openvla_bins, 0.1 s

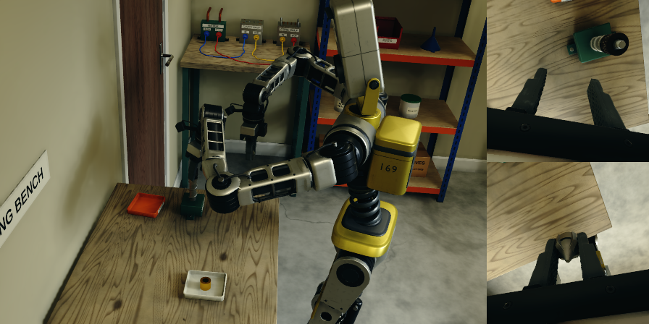R 23 -26 1830, -5 87 49, 30 -45 84, 25. L -140 31 1734, -24 78 57, 53 -39 75, 52. Base. Camera 1927, 6 -87 -49

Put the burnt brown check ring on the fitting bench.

128 128 128 128 128 128 0 124 121 142 128 136 132 121 128 128 128
